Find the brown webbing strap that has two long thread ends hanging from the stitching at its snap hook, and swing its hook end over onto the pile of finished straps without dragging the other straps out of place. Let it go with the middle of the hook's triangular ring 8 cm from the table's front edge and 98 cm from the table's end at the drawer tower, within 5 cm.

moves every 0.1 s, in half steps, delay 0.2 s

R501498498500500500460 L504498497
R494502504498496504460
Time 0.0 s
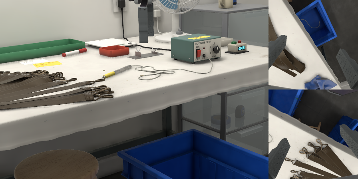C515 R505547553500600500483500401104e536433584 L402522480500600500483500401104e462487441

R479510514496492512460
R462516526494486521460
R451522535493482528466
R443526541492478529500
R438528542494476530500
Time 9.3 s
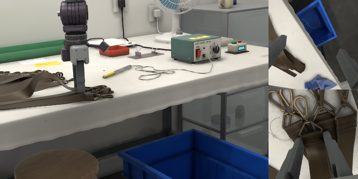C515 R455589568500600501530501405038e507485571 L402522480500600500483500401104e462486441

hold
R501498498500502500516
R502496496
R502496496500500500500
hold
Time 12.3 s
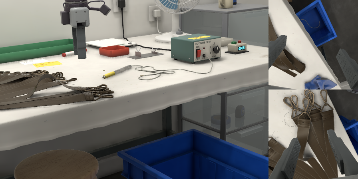C515 R457562565500600500530500405055e511469578 L402522480500600500483500401104e462486441

hold
hold
R502498496
done
